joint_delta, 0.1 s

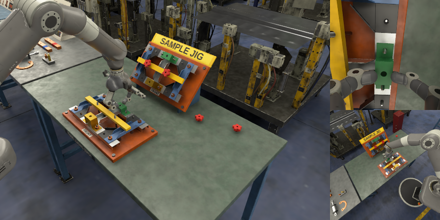R joints 29 49 21 87 -36 55 9, 660 -165 77, 1 -1 -100, 91 -41 1, 23, tips 0 -26 158, 30 117 163, 0 21 161, -30 120 161. Torso joints 837. Base. Camera -210 -727 812, 75 29 -60, 37 -93 1

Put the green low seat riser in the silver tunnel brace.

R500499500501500499501485t500503499i500500500m500495498r500500500 B500500500
